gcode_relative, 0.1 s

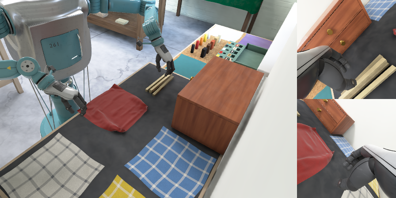R 543 -178 102, 24 8 -97, 88 39 26, 36, tips 15 21 125, 21 73 125, 4 72 126. L 583 294 89, 0 2 -100, -100 -6 -1, 30, tips 15 -24 124, 21 -69 125, 4 -69 125. Base. Camera 1104 -426 687, -48 57 -67, 73 68 6

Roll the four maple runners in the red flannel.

T1 G91 G1 X-2.5 Y-0.5 Z-0.2 A0.3 B-0.4 C-1.4 S36.1
T2 G91 G1 X0.0 Y3.0 Z-0.1 A0.2 B-0.2 C1.4 S30.2
